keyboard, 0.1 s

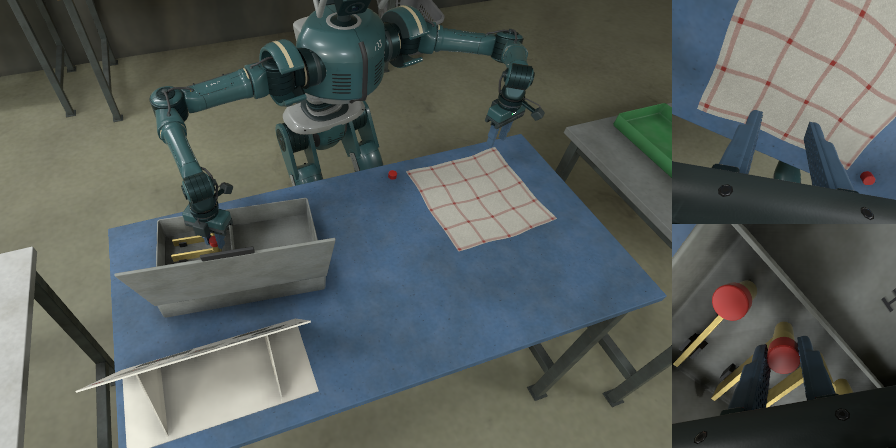R -306 1003 757, 0 100 1, 95 0 -30, 27. L 494 907 1077, 0 100 -1, -82 0 -57, 41. Base. Camera 1075, 1 77 63, 100 -2 0

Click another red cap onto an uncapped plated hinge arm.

R> f3 x27
